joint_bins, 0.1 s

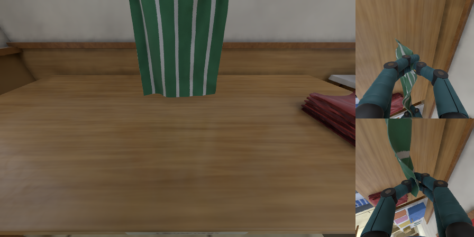R joints 113 34 -74 64 -101 101 -128, 595 -93 1175, 36 -25 -90, 93 3 37, 0, tips 0 -4 146, 12 3 147, -12 6 146. L joints 122 46 -94 72 -76 78 49, 596 109 1179, 37 0 -93, 93 0 37, 0, tips 0 -1 142, 12 1 146, -12 -9 144. Torso joints 488. Base. Head 0 38. Camera 194 0 1059, 79 0 -62, 0 -100 0

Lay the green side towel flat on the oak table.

127 126 127 122 127 125 125 0 128 128 128 128 128 128 128 128 128 126 126 128 123 127 126 125 1 128 128 128 128 128 128 128 128 128 128 128 128 128 128 128
